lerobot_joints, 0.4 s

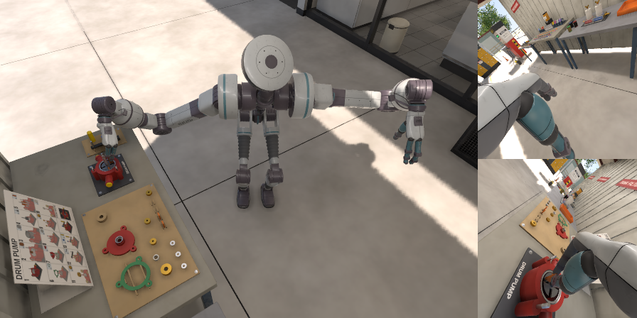R joints 16 50 77 110 79 -99 -47, 390 -771 108, 23 -27 -93, 91 39 12, 0, tips 22 47 152, 25 68 154, 9 56 79. L joints 8 79 71 118 88 -97 17, 508 568 259, 0 0 -100, -100 0 0, 119, tips 21 14 152, 30 -130 154, 6 -130 154. Torso joints 270. Base. Camera 1401 -158 1230, -66 1 -75, 2 100 0
{"right_j1.pos": 16.0, "right_j2.pos": 50.1, "right_j3.pos": 76.9, "right_j4.pos": 110.4, "right_j5.pos": 79.3, "right_j6.pos": -98.8, "right_j7.pos": -46.8, "right_grip.pos": 0, "right_thumb_x.pos": 21.5, "right_thumb_y.pos": 47.1, "right_thumb_z.pos": 152.5, "right_index_x.pos": 24.7, "right_index_y.pos": 67.7, "right_index_z.pos": 154.4, "right_middle_x.pos": 8.9, "right_middle_y.pos": 55.8, "right_middle_z.pos": 78.8, "left_j1.pos": 8.2, "left_j2.pos": 78.6, "left_j3.pos": 71.5, "left_j4.pos": 118.2, "left_j5.pos": 88.5, "left_j6.pos": -97.1, "left_j7.pos": 17.5, "left_grip.pos": 100, "left_thumb_x.pos": 21.4, "left_thumb_y.pos": 13.5, "left_thumb_z.pos": 151.9, "left_index_x.pos": 29.9, "left_index_y.pos": -129.6, "left_index_z.pos": 153.6, "left_middle_x.pos": 5.8, "left_middle_y.pos": -130.1, "left_middle_z.pos": 154.5, "t1.pos": 269.8, "forward.pos": 0.0, "left.pos": 0.0, "turn_left.pos": 0.0}

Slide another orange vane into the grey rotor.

{"right_j1.pos": 16.1, "right_j2.pos": 48.7, "right_j3.pos": 77.0, "right_j4.pos": 111.2, "right_j5.pos": 78.6, "right_j6.pos": -97.7, "right_j7.pos": -46.9, "right_grip.pos": 0, "right_thumb_x.pos": 24.2, "right_thumb_y.pos": 60.0, "right_thumb_z.pos": 148.4, "right_index_x.pos": 26.5, "right_index_y.pos": 55.8, "right_index_z.pos": 150.0, "right_middle_x.pos": 8.9, "right_middle_y.pos": 55.9, "right_middle_z.pos": 78.9, "left_j1.pos": 8.2, "left_j2.pos": 78.6, "left_j3.pos": 71.5, "left_j4.pos": 118.2, "left_j5.pos": 88.5, "left_j6.pos": -97.1, "left_j7.pos": 17.5, "left_grip.pos": 100, "left_thumb_x.pos": 21.4, "left_thumb_y.pos": 13.5, "left_thumb_z.pos": 151.9, "left_index_x.pos": 29.9, "left_index_y.pos": -129.6, "left_index_z.pos": 153.6, "left_middle_x.pos": 5.8, "left_middle_y.pos": -130.1, "left_middle_z.pos": 154.5, "t1.pos": 269.8, "forward.pos": 0.0, "left.pos": 0.0, "turn_left.pos": 0.0}
